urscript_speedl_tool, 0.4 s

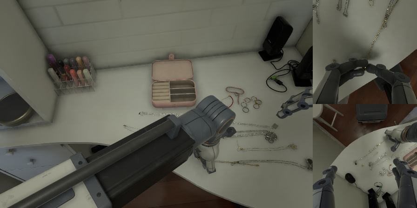R 282 350 174, 0 100 0, -78 0 63, 126, tips 0 -75 146, 12 74 147, -12 74 147. L 97 624 228, 1 100 0, 31 0 -95, 0, tips 0 10 129, 12 -2 130, -12 -8 131. Camera 653, -5 82 57, 100 6 0

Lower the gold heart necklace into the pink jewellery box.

speedl(in_tool([0.000, 0.000, 0.000, 0.00, 0.00, 0.00]), a=5) # right
rq_move(0) # right
set_thumb([0.000, 0.000, 0.000]) # right
set_index([0.000, 0.000, 0.000]) # right
set_middle([0.000, 0.000, 0.000]) # right
speedl(in_tool([0.000, 0.000, -0.061, 0.00, 0.00, -0.18]), a=5) # left
rq_move(255) # left
set_thumb([0.000, 0.000, 0.000]) # left
set_index([0.000, 0.000, 0.000]) # left
set_middle([0.000, 0.000, 0.000]) # left
